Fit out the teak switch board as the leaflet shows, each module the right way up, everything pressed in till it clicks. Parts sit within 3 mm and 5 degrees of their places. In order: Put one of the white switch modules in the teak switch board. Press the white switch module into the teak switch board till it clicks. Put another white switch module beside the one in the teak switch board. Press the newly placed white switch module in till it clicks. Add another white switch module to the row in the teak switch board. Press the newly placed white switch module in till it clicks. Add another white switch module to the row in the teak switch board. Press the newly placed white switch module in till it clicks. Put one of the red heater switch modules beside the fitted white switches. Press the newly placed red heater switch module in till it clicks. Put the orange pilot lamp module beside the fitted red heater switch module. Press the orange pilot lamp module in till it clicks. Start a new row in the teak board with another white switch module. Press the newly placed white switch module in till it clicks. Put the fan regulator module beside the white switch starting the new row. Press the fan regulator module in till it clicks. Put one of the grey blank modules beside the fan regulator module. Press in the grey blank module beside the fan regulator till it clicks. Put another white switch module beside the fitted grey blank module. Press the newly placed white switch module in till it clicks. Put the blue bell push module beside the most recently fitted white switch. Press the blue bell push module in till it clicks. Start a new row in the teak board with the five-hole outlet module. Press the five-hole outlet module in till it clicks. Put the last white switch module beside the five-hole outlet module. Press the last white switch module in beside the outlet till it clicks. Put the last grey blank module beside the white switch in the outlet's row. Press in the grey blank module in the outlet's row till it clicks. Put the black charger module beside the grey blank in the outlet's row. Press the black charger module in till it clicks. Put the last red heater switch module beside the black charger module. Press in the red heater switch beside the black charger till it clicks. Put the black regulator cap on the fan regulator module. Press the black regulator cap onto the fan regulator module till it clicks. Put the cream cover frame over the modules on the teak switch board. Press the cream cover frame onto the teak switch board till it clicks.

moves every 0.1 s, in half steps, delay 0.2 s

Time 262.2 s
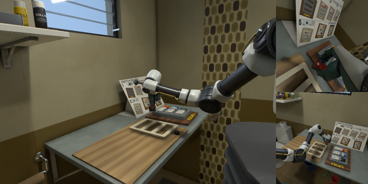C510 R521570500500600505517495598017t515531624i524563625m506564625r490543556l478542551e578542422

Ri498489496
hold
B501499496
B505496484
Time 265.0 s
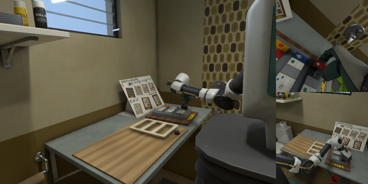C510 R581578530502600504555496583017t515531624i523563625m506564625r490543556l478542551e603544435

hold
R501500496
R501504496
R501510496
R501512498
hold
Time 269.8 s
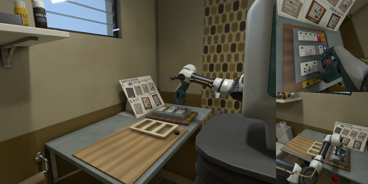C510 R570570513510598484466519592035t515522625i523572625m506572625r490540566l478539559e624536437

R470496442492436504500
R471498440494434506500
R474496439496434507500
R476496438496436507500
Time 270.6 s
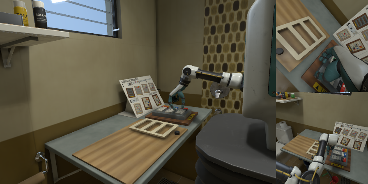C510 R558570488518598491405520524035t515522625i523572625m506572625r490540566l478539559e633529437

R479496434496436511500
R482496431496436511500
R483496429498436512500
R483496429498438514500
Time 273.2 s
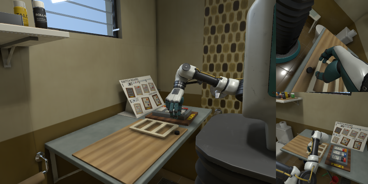C510 R549570453499600500440500420035t515522625i523572625m506572625r490540566l478539559e627537434

R499560497
R499554497
R501546498
R501534498
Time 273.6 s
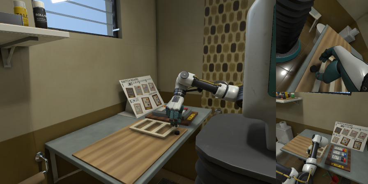C510 R549582453499600500440500420039t515520625i523574625m507574626r490540566l478539559e625544429

R501526498
R499520497
R499516497
R499508497
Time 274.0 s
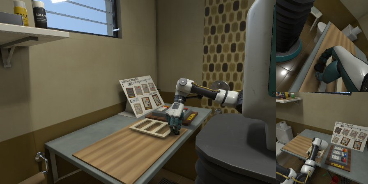C510 R549591453500600500440500420039t515520625i523574625m507574626r490540566l478539559e622549425

hold
hold
Rt500507500i500494500m500493500
Rt500504499i500499500m500498499
Rt501513498i500495499m499494498r500500498l501500499
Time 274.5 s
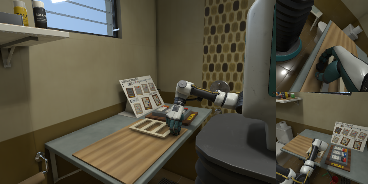C510 R549593453499600500440500420039t515519625i523574625m507574626r490540566l478539559e622550424

Rt502519495i499491498m499491497r500500497l501500497
Rt502520495i499490498m499490497r500500497
Ri499491499m500492498r500500497l501500497
Ri499492498m500492498r500500497
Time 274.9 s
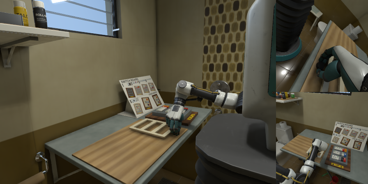C510 R549593453500600500440500420019t516532623i523567624m506567624r490540564l479540557e622550424

Rt500515495i499491497m500491497r500500497l500500498
Ri499491497m500491497r500500497l500500498
Rt500510497i500495499m500494499l500500498
Rr500501497l500501498
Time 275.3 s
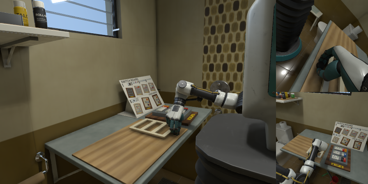C510 R549593453500600500440500420018t516532623i523566625m506566624r490540561l479540555e622550424

Rm500494498l500501498
R501494498i499494499
R501474498r500501499l500501499
R501450498
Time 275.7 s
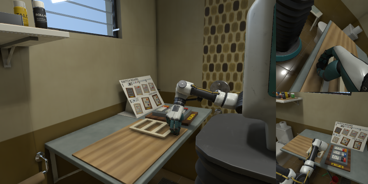C510 R549593453499600500440500420019t516532623i524566625m506566625r490541557l479540552e622550424

R498424499
R499408502500502500500t501511497r499502499
R501410517500512500500
R503426537500524500500t501512496m500493497
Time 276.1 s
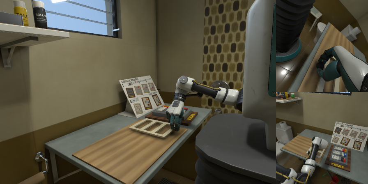C510 R549582453499600500440500420019t515532623i524566625m506566625r490541556l478541551e625543430

R504456564500542500500t501514496i499493498m500492497
R508480585499554502500
R509496595499560502500t501516495i499492498m500491497
R508498597502562501500t501518494i499491498m500490497
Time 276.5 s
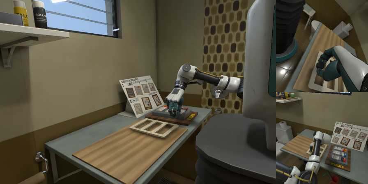C510 R550570462500600501425500434018t516532623i524565625m506566625r490543556l478542551e631531437

R507498597502562501500
R508496597504564501500
R508498597504564501500
R509498595504562501500
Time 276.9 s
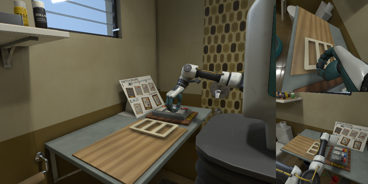C510 R551570482499600500404499472018t516532623i524565625m506565625r490543556l478542551e632528438

R507498595502562501500
R508498597502562501500
R507500595502562501500
R506500590504560501500
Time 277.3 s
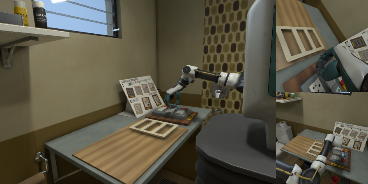C510 R553570502499600501401499515018t516532623i524565625m506565625r490543556l478542551e627531439

R506498573504548499500
R504498554503536499500
R502498528503520499500
hold
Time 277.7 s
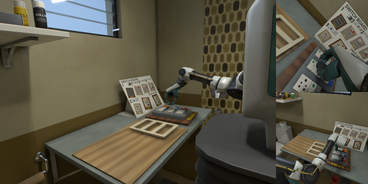C510 R554570518499600502412498547018t516532623i524565625m506565625r490543556l478542551e619534440

hold
hold
hold
hold
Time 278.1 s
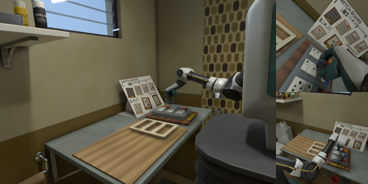C510 R555570522500600503416498555018t516532623i524565625m506565625r490543556l478542551e615535440

R501514496
R504530495t502518494m499490496
R504536495
R503526497
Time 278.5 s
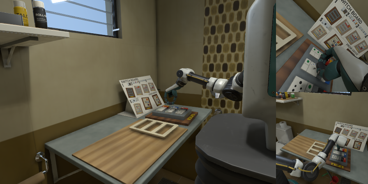C510 R555573522500600503416498554018t516532623i524565625m506565625r490543556l478542551e615536439

R501512496t502515496i499493498m500491497
R499502496t501512497i499495498m500493497
R499496497
hold
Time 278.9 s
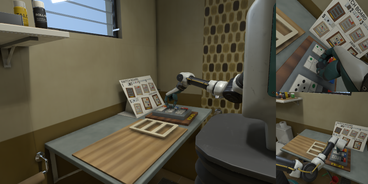C510 R555577522500600503416498554018t516531624i524565625m506565625r490543556l478542551e615537438

hold
hold
hold
R501494496
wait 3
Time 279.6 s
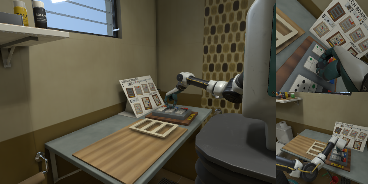C510 R555577522500600503416498554019t516531624i524565625m506565625r490543556l478542551e615537438

R501500496
R501504496
R501510498
R499512497
hold
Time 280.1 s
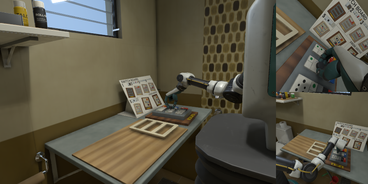C510 R555578522500600503416498554019t516531624i524565625m506565625r490543556l478542551e615537438

R501500496
hold
hold
hold
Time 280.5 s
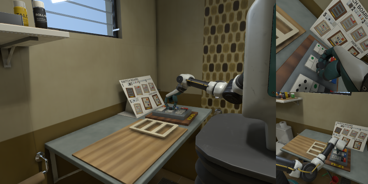C510 R555580522500600503416498554019t516531624i524565625m506565625r490543556l478542551e614538438

Rt500507498i500497500m500497499
Rt500499500i500499500m500499500
Rt500498500i500502500m500502500
Rt500496500i500504500m500504500
Rt500491500i500509500m500509500r500499502l500499501
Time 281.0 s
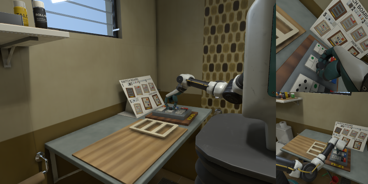C510 R555580522500600503416498554022t516529624i524566625m506566625r490543556l478542551e614538438

Rt499491500m500507500r501497503l501497503
Ri500504500r500498506l501498505
Rr500499504
Rl500500502
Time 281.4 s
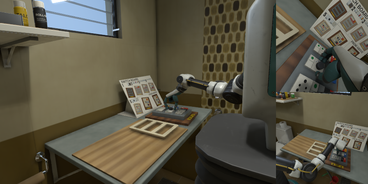C510 R555580522500600503416498554039t516520624i524574625m506574625r490540560l479539554e614538438

Rr500500502l500500502
R499486497
R499466497r500500502
R509460492498500499500r500500502l501500502
R525472483496500499500r500500502
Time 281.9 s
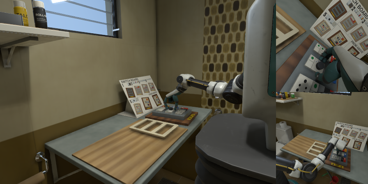C510 R555579522500600503416498554040t515519624i524574625m506574625r490540563l478539557e615537438

R530490478494500500500r500500502
R525496483496500501500l500500501
R513502487
R504508493
